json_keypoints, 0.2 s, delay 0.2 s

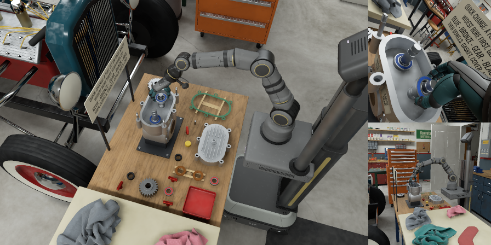R 606 58 961, 0 0 -100, 87 50 0, 47, tips 13 10 105, 18 69 106, 3 69 105. Base. Camera 273 860 2028, 15 -54 -83, -96 -28 1
{"arm": {"points": [606.4, 58.4, 1081.4, 577.6, 41.2, 961.5, 635.4, 74.7, 961.4], "thumb": [13.3, 9.6, 104.8], "index": [18.1, 69.0, 105.5], "middle": [3.0, 68.9, 105.4]}, "base": [0.0, 0.0, 0.000]}

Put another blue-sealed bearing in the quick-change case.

{"arm": {"points": [606.1, 58.5, 1043.1, 583.9, 45.0, 923.2, 628.7, 70.9, 923.1], "thumb": [15.1, 37.3, 98.7], "index": [17.2, 50.3, 102.5], "middle": [3.1, 57.4, 103.2]}, "base": [-0.1, 0.0, 0.000]}
